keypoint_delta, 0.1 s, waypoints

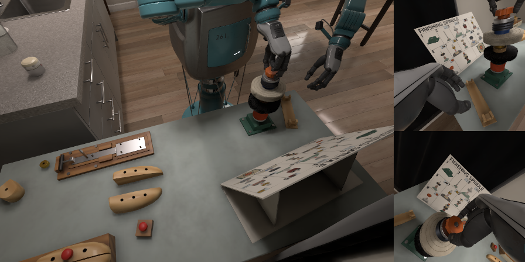R 208 401 523, 0 100 0, 31 0 -95, 22, tips 13 21 124, 15 72 125, 7 44 63. L 400 530 617, -46 89 0, 0 0 100, 33, tips 15 -23 124, 23 -71 125, 7 -71 125. Base. Camera 661, -4 80 60, 100 5 0

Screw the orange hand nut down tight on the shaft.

R500500500506500486497500515t508516497i501486497m500501499 L500500499500499505501499496t501499500i501500500m500499500 B500500500
